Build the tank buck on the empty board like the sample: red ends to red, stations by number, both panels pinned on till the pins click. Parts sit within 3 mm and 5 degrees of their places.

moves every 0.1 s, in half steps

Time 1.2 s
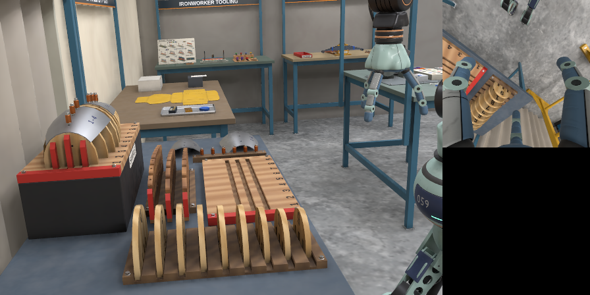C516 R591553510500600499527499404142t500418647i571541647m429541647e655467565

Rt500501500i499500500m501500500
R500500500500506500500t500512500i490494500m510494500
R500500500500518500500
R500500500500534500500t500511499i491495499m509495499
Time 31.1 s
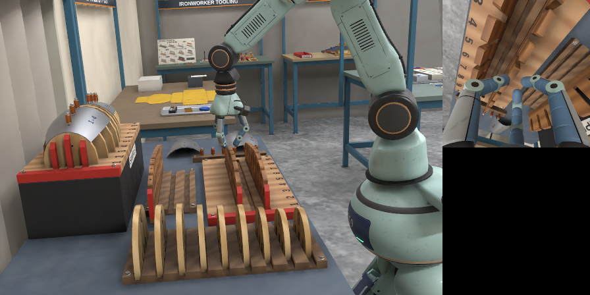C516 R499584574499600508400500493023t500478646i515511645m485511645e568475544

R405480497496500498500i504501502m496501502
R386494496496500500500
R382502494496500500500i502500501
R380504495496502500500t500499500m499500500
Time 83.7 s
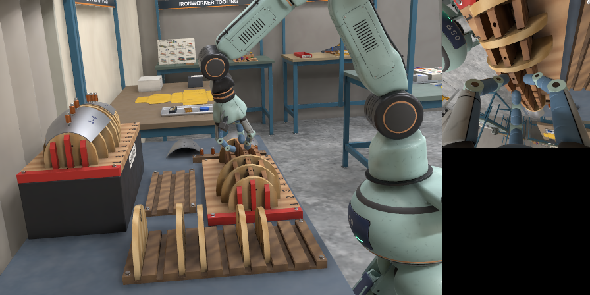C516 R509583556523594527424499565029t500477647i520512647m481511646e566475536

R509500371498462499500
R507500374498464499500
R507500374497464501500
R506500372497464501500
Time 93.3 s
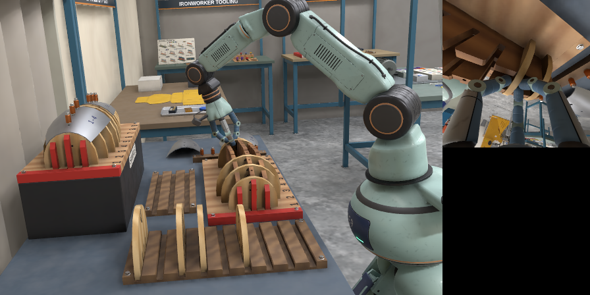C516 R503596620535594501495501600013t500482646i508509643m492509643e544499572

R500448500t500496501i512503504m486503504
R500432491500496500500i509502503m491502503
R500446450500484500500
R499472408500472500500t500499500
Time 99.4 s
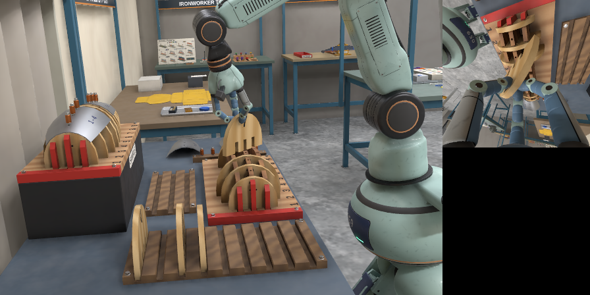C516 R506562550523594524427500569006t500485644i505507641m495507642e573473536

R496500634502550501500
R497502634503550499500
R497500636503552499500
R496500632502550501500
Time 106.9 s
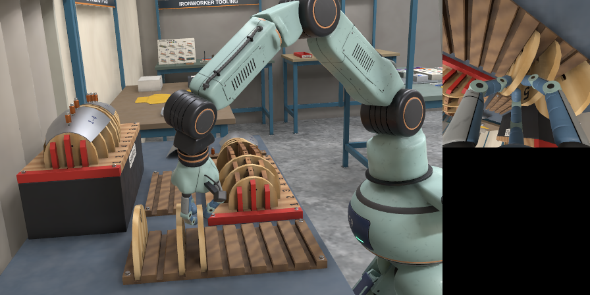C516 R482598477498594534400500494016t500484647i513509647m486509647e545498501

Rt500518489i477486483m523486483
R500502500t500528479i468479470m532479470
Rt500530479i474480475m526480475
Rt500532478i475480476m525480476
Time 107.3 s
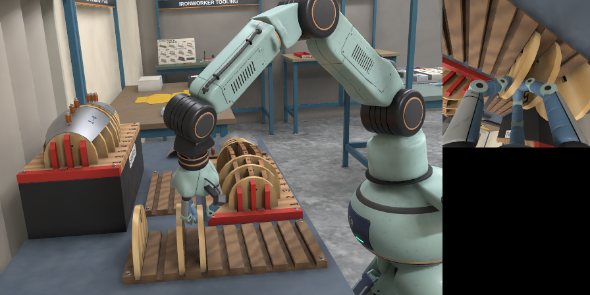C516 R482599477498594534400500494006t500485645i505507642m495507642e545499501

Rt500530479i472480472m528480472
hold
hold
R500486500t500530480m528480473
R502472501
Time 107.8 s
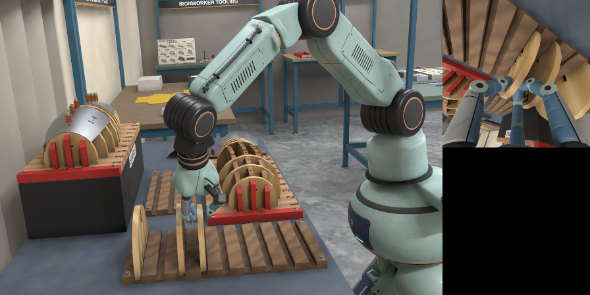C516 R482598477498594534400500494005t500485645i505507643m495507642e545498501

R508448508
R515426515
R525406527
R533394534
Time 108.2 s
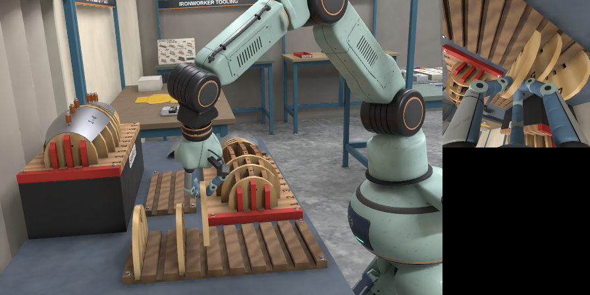C516 R485582480497594534400499494005t500485645i505507643m495507642e552490507

R535394544501504498500
R534402557501510498500
R529432583500526500500
R524466609501542498500
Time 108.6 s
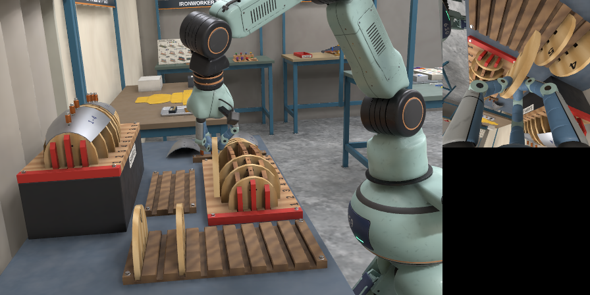C516 R492562494500594533400499504005t500485645i505507643m495507643e563479517

R518486622501550498500
R514496622503552499500
R515498620503552499500
R517498621500552500500
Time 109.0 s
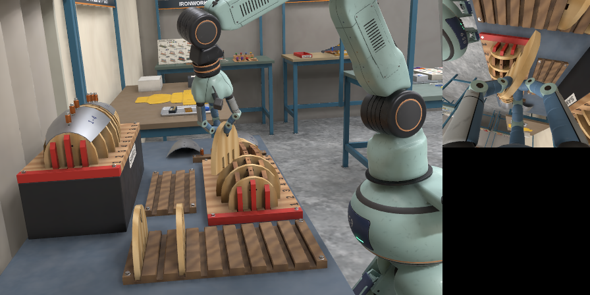C516 R496561520514594531409500541005t500485645i505507643m495507643e566476527

R517498625500552500500
R516498623503552499500
R517498621503552499500
R516498623503552499500
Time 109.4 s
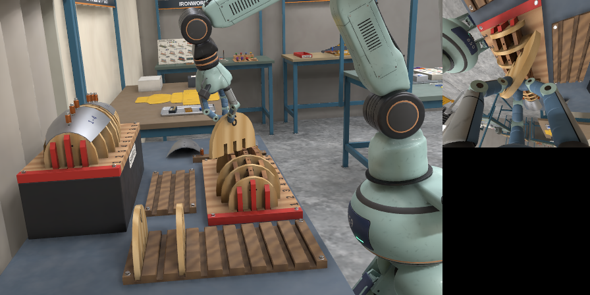C516 R500560548525594522433500574005t500485645i505507643m495507643e567475535

R516498623502552501500
R517498625502552501500
R517498625501552498500
R516498618501550498500
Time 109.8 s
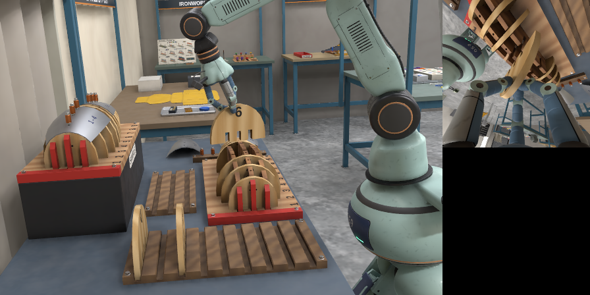C516 R503560575532594510467501594005t500485645i505507643m495507643e563477544

R514500607503544499500
R512506586502534501500
R508514552502520501500
R502520521503510499500
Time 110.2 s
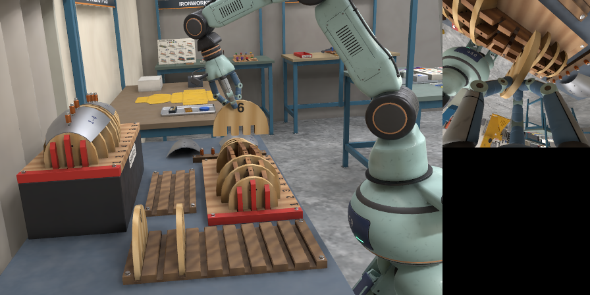C516 R506561593533594501493501600005t500485645i505507643m495507643e559481553

R498514504
hold
hold
hold
hold
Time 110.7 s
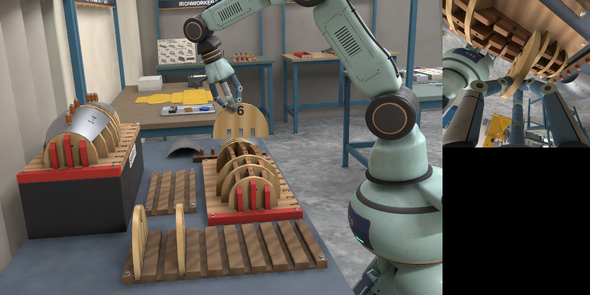C516 R506563594534594502494500600005t500485645i505507643m495507643e558481554

R499510502501500498500
R497520501502500496500
R497522501
R499522502501498498500
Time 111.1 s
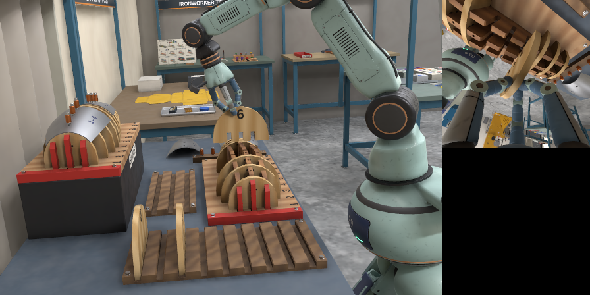C516 R505567594535593503494499600005t500485645i505507643m495507643e557482554

R500524500
R500528500
R500542500
R500556500
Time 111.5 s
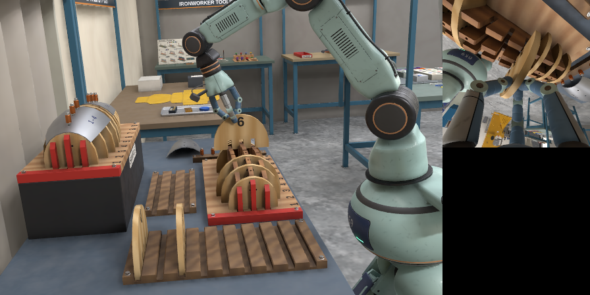C516 R505574594536593503494499600005t500485645i505507643m495507643e555484555

R500562500
R500560500
R500544500
R500532500
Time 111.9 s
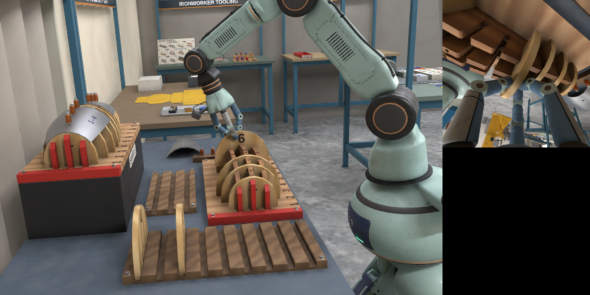C516 R505586595536593503494499600005t500485645i505507643m495507643e551487557

R500526500
R500526500
R500526500
R500522500
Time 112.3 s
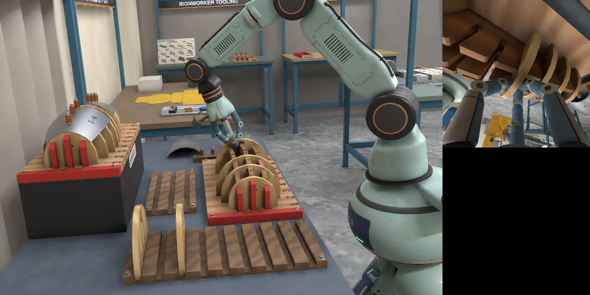C516 R505592595536593503494499600005t500485645i505507643m495507643e549489558

R500512500
hold
hold
R500500500t500516491i484489488m516489488
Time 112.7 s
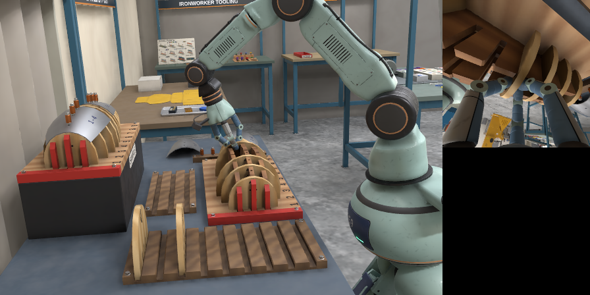C516 R505594595536593503494499600005t500485645i505507643m495507643e548490558

Rt500499500i499500500m501500500
Rt500498500i502501500m498501500
Rt500497500i503502500m497502500
hold
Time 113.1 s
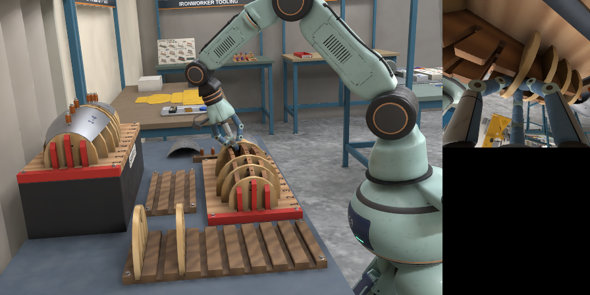C516 R505593595536593503494499600011t500481646i506508643m493508643e548490558

R500498500t500501500i501500500m500499500
R500488500t500496500i510503502m492503502
R499474497t500497500i512503503m490503503
R496454485500496500500t500496500i512503503m487503503
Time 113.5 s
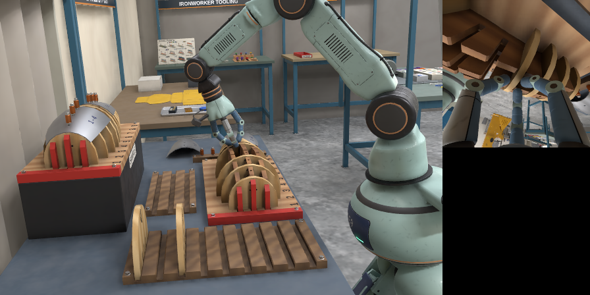C516 R505589594536593503493499600023t500479646i515511645m486511645e549489558

R490444467498488499500i506501502m493502502
R480462432498474499500t500499501
R469488397500460500500i501500501m499500501
R462498378500454500500
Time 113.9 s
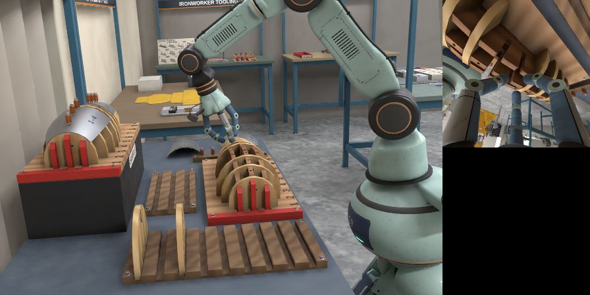C516 R500583577534593511470499595030t500477647i520511646m480512646e552484549

R462500378497454501500
R465500382497454501500
R465500382498454499500
R464500379500454500500
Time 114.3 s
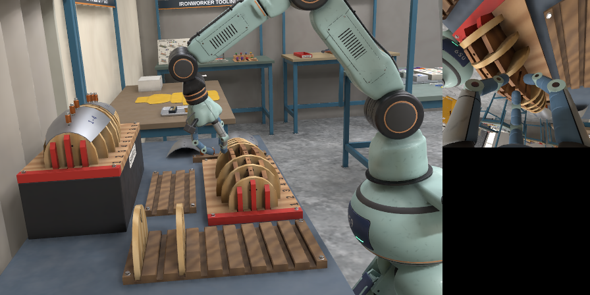C516 R492583550528593522439500579030t500477647i520512647m480511647e552484537

R465500382497456501500
R465500382497456501500
R465500382497454501500
R465502382497454501500
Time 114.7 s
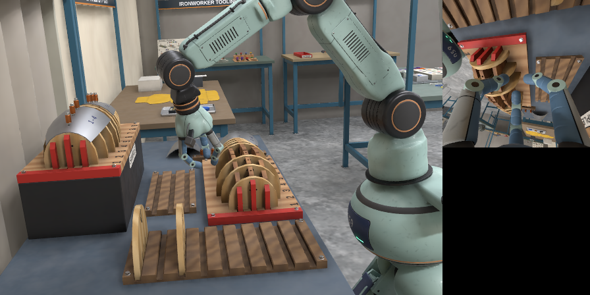C516 R484583524519594530415500553030t500477647i520511647m480511647e549486526

R464500379497454501500
R464500379499454502500
R463500381499454502500
R464500384497456501500
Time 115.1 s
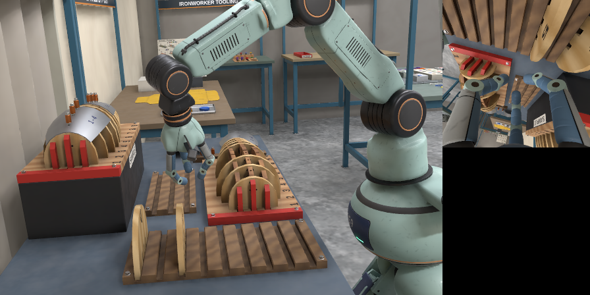C516 R476582497507594534402500520030t500477647i520511647m480511647e546492514

R464504384498456499500
R469514401498462499500
R478524427499470502500
R489528460499482502500
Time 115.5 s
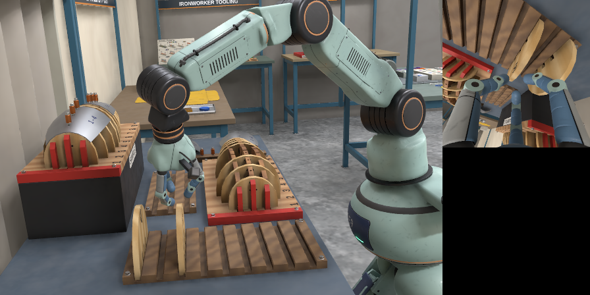C516 R471586477498594535400500494030t500477647i520511647m480511647e542501502

R496526485
R498516499
hold
hold
R500500500
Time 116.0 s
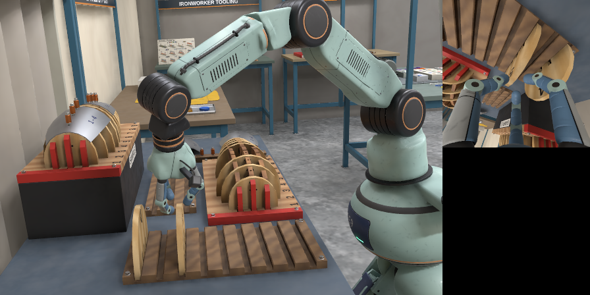C516 R470589477497594534400500493030t500477647i520511647m480511647e541503501

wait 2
R500508500
R500516500
R501526498
R501534498t500506500i495497500m505497500
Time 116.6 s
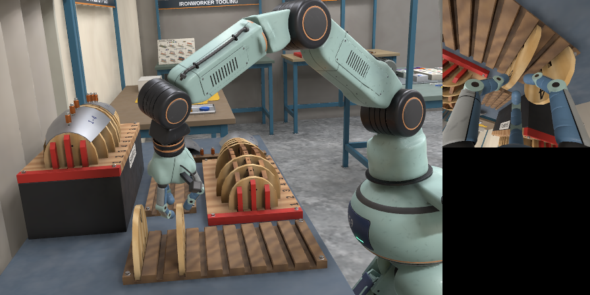C516 R471592476497594534400500493030t500477647i520511647m480511647e540504500

R499530497498502499500t500505499i496498499m504498499
R498520499t500514494i483490491m517490491
R500510500t500505500i496498500m505497500
Rt500498501i503501501m502499501
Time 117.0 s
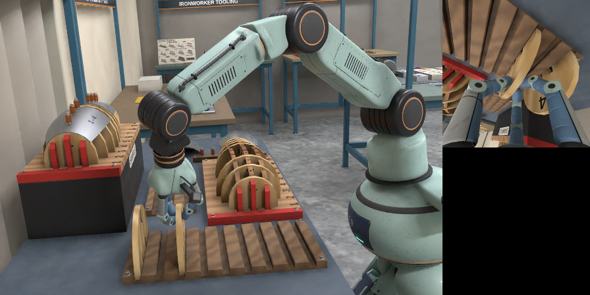C516 R470597476498594534400500494012t500484645i510508643m490508644e539506500

Rt500497501i507502503m498499503
Rt500503499i500498500m500498500
Rt500517492i482489490m517489489
Rt500528484i468482476m530482475
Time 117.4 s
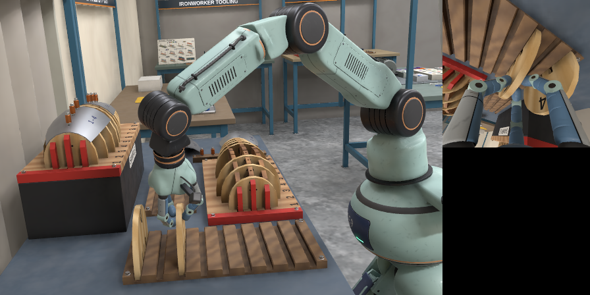C516 R470597476498594534400500494013t500484646i512508645m490507645e539506500

Rt500532478i466480469m533479467
Ri474481475m526480473
R500496500t500531479i473481473m528480472
R500486500
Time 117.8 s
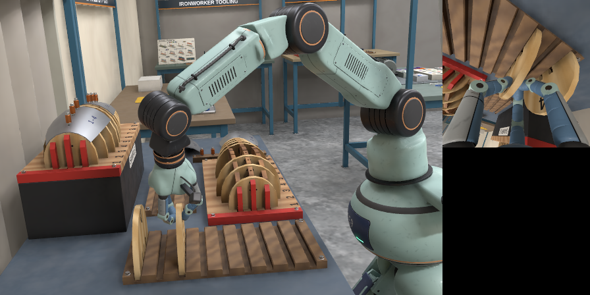C516 R471597476498594534400500494005t500485645i506507642m495507643e539506500

R502470501t500530480
R509446509
R521422516
R536404527
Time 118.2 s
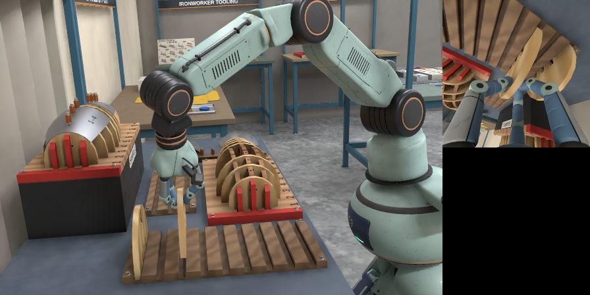C516 R473586478498594533400500494005t500485645i506507642m495507643e543499503

R545394537
R549390548500504500500
R548402559500512500500
R542436582503530499500
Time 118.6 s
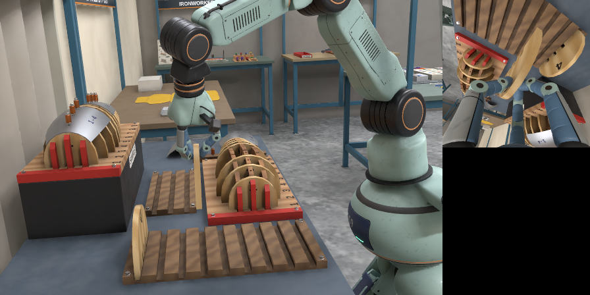C516 R483563488498594533400499498005t500485645i506507642m495507643e556485513

R536468608503548499500
R529488622501558498500
R528494624501560498500
R530498620501558498500
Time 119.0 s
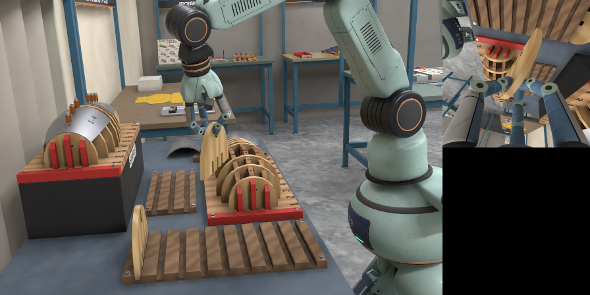C516 R490559513512594531407500537005t500485645i506507642m496507643e561479524

R530498620501558498500
R529498622501560498500
R529498622503558499500
R530496625502558501500
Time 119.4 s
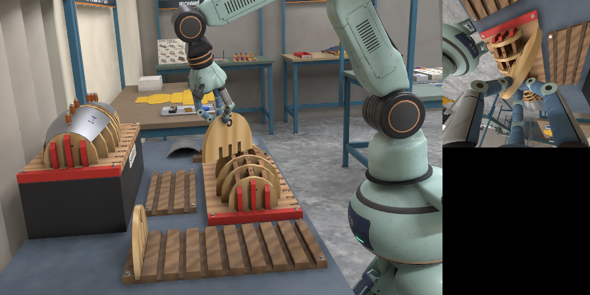C516 R497559541525594522433500574005t500485645i506507642m496507643e565476534

R530496620502558501500
R530498620501558498500
R527498621501556498500
R524498609503550499500
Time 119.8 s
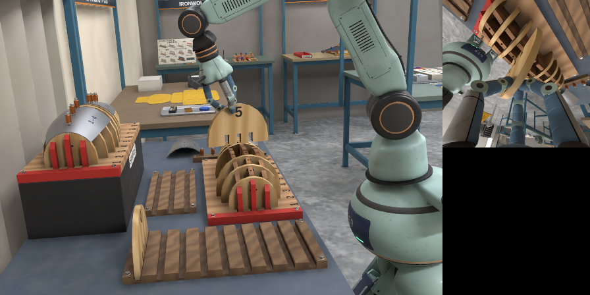C516 R503558567532594509471501596005t500485645i506507642m496507643e564476542

R520498588503542499500
R514506557503528499500
R508514527500514500500
R502510510
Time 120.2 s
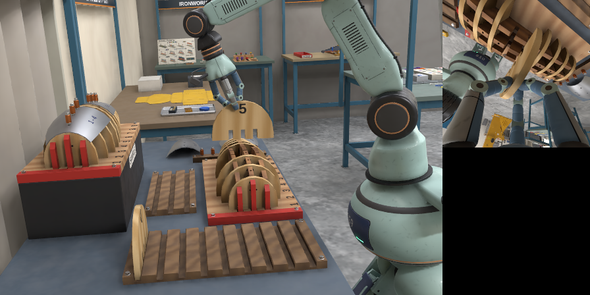C516 R506560581534594501494501600005t500485645i506507642m496507643e563478548

R499502502503500499500
hold
hold
hold
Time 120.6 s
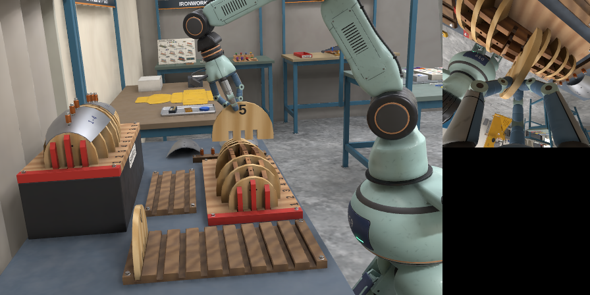C516 R506560581534594502494500600005t500485645i506507642m496507643e562478548

R499508502501500498500
R497518503
R497522503502500496500
R497522501
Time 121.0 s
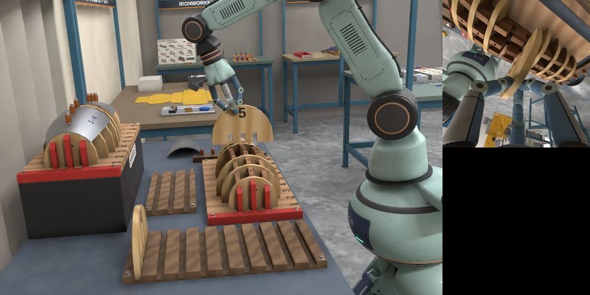C516 R506563582535593503494499600005t500485645i506507642m496507643e561479549

R500522500
R500522500
R500530500
R500544500
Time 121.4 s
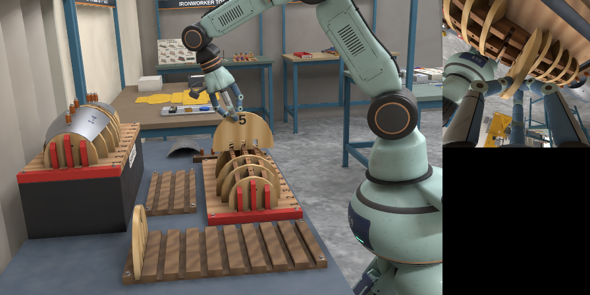C516 R506569582536593503494499600005t500485645i506507642m496507643e559480549

R500556500
R499562502
R500554500
R500544500
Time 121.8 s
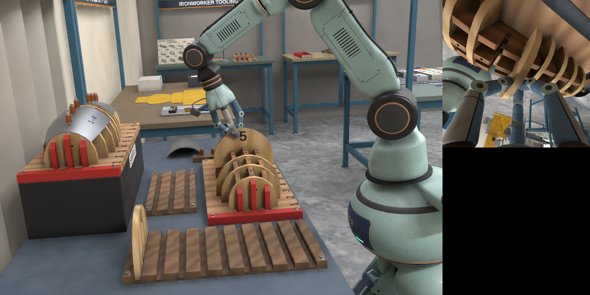C516 R505582582536593503494499600005t500485645i506507642m496507643e554483551

R500532500
R500526500
R500522500
R502524501
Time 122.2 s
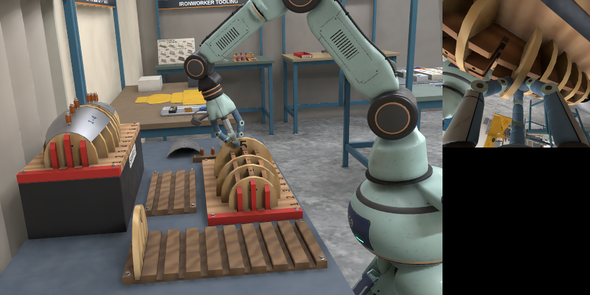C516 R505588582536593503494499600005t500485645i506507642m496507643e552485552

R502524501
R500520500
R500512500
hold
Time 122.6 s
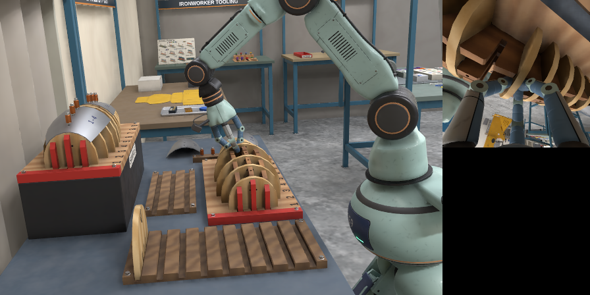C516 R506592582536593503494499600005t500485645i505507642m495507643e551486552

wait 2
R500504500t500516491i485489489m516489488
Rt500501500i499500500m501500500
Rt500498500i502501500m498501500
Rt500497500i503502500m497502500
